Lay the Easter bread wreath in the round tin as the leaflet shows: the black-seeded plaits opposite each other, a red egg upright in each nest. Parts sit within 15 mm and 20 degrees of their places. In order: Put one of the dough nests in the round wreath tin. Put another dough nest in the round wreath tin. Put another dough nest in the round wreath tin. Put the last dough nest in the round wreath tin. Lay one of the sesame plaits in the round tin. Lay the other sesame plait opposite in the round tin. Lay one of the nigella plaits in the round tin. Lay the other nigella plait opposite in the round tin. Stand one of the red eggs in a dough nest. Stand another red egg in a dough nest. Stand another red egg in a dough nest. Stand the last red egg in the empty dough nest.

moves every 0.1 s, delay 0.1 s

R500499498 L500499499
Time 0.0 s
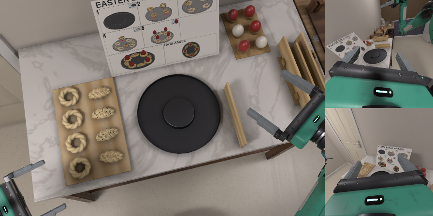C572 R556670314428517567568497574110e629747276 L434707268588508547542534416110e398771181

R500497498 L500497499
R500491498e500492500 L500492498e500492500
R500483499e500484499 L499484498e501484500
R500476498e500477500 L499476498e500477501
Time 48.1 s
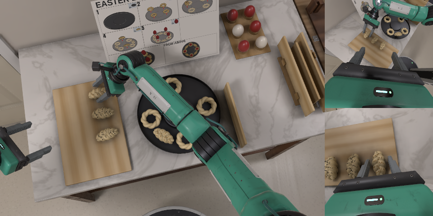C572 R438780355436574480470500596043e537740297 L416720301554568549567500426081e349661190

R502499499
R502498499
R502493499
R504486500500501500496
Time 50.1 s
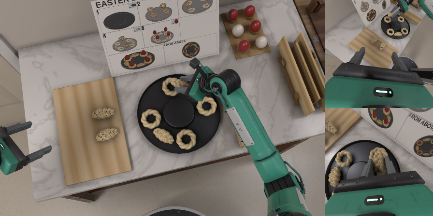C572 R517773361441574532547500588037e593756265 L416720301554568549567500426081e349662191

R523509501500506500500
R513507500500504500500
R506504499
hold
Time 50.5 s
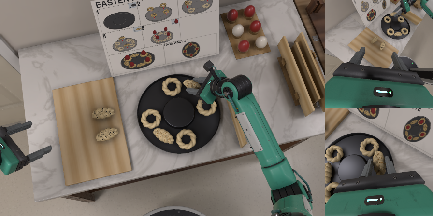C572 R524776361443574535552500585037e595756261 L416720301554568549567500426081e349662191

hold
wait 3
R499499499
hold
hold
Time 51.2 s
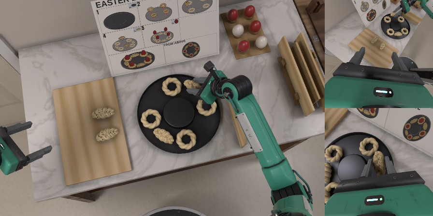C572 R524776361443574535552500585037e595756261 L416720301554568549567500426081e349662191

hold
R500506499
R500512498
R500514497
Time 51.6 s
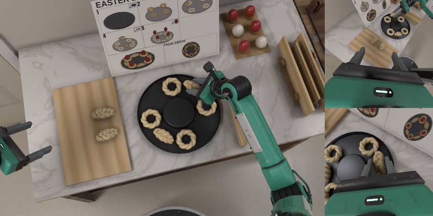C572 R524779361443574535552500585037e595757260 L416720301554568549567500426081e349662191

R501510498500500499515
R501505499
R501501499500500500500
hold
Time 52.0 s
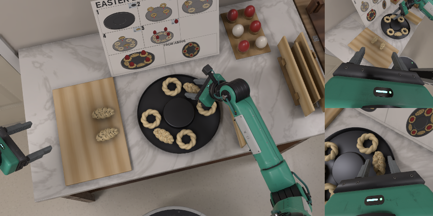C572 R524782361443574535552500585052e595757259 L416720301554568549567500426081e349662191

R500498499
R500493500
R498486499
R491477496500498500500e496499510
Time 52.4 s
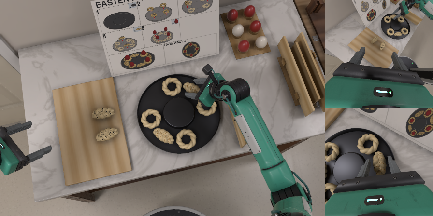C572 R524780361443574535552500585052e595757260 L416720301554568549567500426081e349662191

R481471493499495499500e492498516
R467472490499491498500e487497522
R456477486499488497505e481497526
R450484484498486497500e476498526
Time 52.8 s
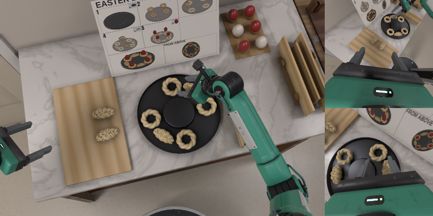C572 R511769357442576528542499591056e590756267 L416720301554568549567500426081e349662191

R449488483498486497500e473498526
R449492483499486497500e471497524
R449495482499486497500e468497522
R449496483499486496500e466495521
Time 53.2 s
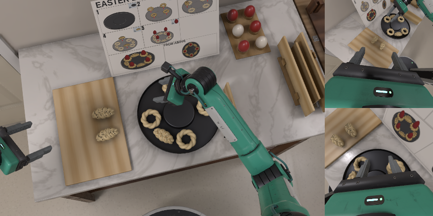C572 R492766351441579516525500597057e582755275 L416720301554568549567500426081e349662191

R449498483499486496500e464495521
R449499483500486497500e463494519
R450501483500486497500e462493517
R450502484500486497500e461491516
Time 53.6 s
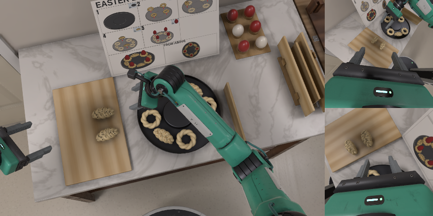C572 R470765344444583503505500600057e567753283 L416720301554568549567500426081e349662191

R453503484500487497500e461490514
R461503487500489497500e467491511
R469503489500491498500e472491508
R480502493500494499500e481494505
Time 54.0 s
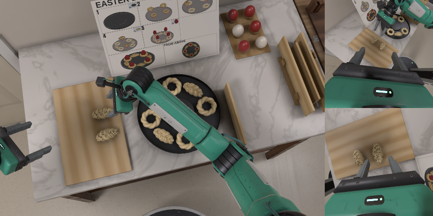C572 R449767337449586492486500599057e549749289 L416720301554568549567500426081e349662191

R489501495500496500500
R495500498
hold
hold
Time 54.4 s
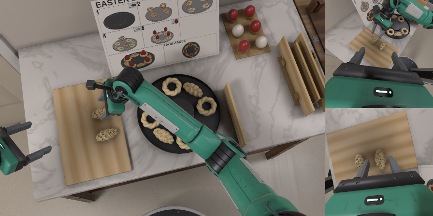C572 R446768336449586491482500598057e547748290 L416720301554568549567500426081e349662191

hold
hold
R502499499
R503499500
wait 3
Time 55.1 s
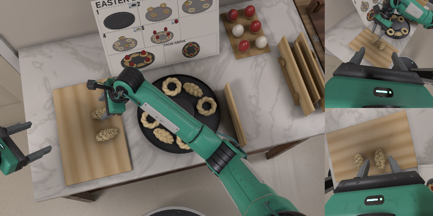C572 R446768336449586491482500598057e547748290 L416720301554568549567500426081e349662191

R499507499501499500500
R497516499
R495523499500499499500
R495524499
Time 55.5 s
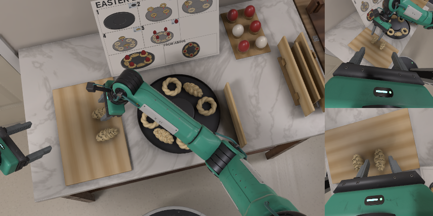C572 R445774336450586490481500598057e546749289 L416720301554568549567500426081e349662191

R496519499
R499512498
R501504499
hold
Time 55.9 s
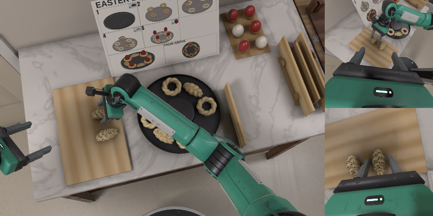C572 R443780336450586490481500598057e546749288 L416720301554568549567500426081e349662191

R501499500
R501499500500500500477
hold
hold
hold
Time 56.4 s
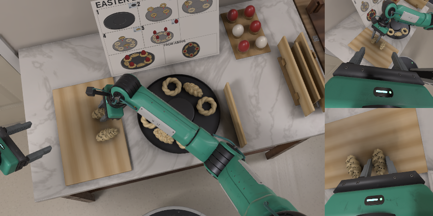C572 R443780336450586490481500598039e546749288 L416720301554568549567500426081e349662191

R501497499
R501492499e496500499
R502487500500502501500
R505485502500507501500
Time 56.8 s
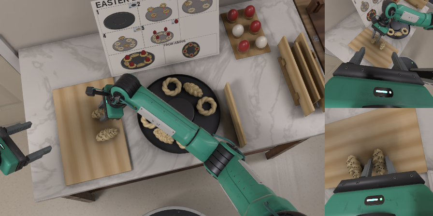C572 R443778336450586490481500598038e545749288 L416720301554568549567500426081e349662191

R510487504500513500500
R512489505500517500500
R513492505500519500500
R514493506500520500500e504508488
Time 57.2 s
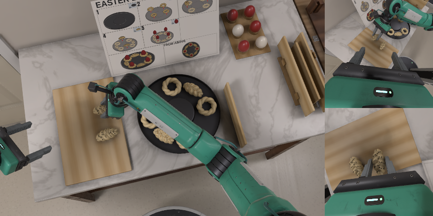C572 R447773338449586500501500600038e549752285 L416720301554568549567500426081e349662191

R514494506500520500500e503507488
R514495506501520500500e510503497
R514496506501520500500e518498507
R516497507500520500500e521495512
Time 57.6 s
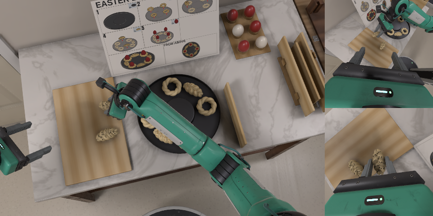C572 R453772340451586516530500595038e554753283 L416720301554568549567500426081e349662191

R515496507500520500500e519493513
R515497506500520500500e518491514
R515497505500519500500e517491514
R516498506500519500500e515490515
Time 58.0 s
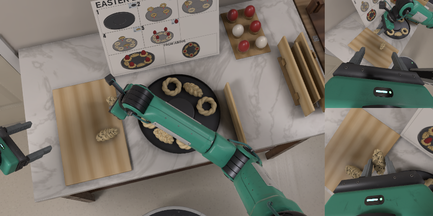C572 R458771343458586529556500583038e562750288 L416720301554568549567500426081e349662191

R516498506500520500500e513489515
R516498506500520500500e511488516
R516499505500520500500e510487516
R516498505500520500500e508486517
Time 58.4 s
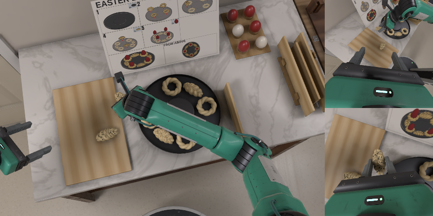C572 R465770346468586540578500563038e568746294 L416720301554568549567500426081e349662191

R516499504500520500500e506486517
R516499505500520500500e505486517
R516500505500520500500e503485516
R516500504500521500500e502484516
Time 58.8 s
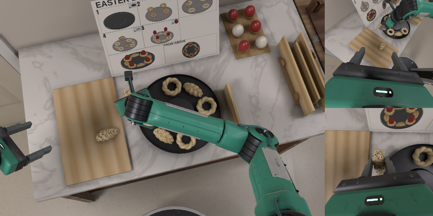C572 R471770348481586547593500538038e570740301 L416720301554568549567500426081e349662191

R517500504500521500500e501483516
R516500504500520500500e500484516
R516500504500520500500e499483516
R517501503500520500500e498483515
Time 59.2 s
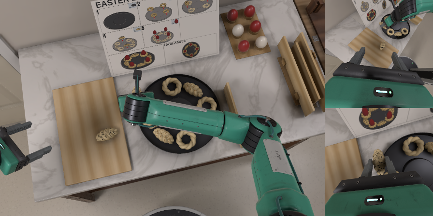C572 R477771350496586551600500509038e571733308 L416720301554568549567500426081e349662191

R516501503500520500500e497483515
R516503503500520500500e496484514
R516503503500520500500e496483514
R516504503500520500500e495483513
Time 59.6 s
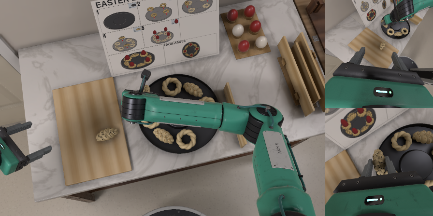C572 R484773352511586550598500479038e570726314 L416720301554568549567500426081e349662191

R516504502500519500500e495484512
R513505501500516500500e495487509
R511505501500513500500e495489507
R508505501499509500500e496492505
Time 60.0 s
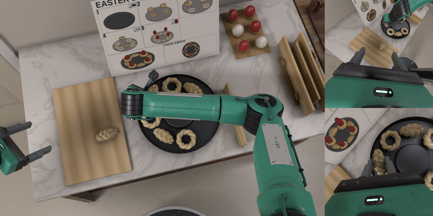C572 R490775353523586546589500455038e569720318 L416720301554568549567500426081e349661190

R505504500499506500500e497495504
R503501500500503500500e497497503
hold
hold
